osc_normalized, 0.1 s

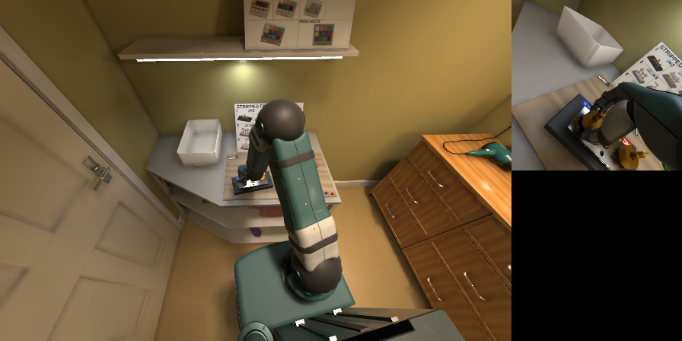R 544 112 71, 1 6 -100, 99 12 1, 37, tips 14 21 125, 23 72 126, 6 72 125. Base. Head -12 52. Camera 14 157 821, 61 -13 -78, -21 -98 0

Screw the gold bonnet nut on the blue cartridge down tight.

[-0.001, 0.004, -0.002, -0.184, -0.093, 0.266, 0.16, 0.000, 0.000, 0.000, 0.000, 0.000, 0.000, 0.000, 0.000, 0.000, 0.000, 0.000, 0.000, 0.000, 0.000]
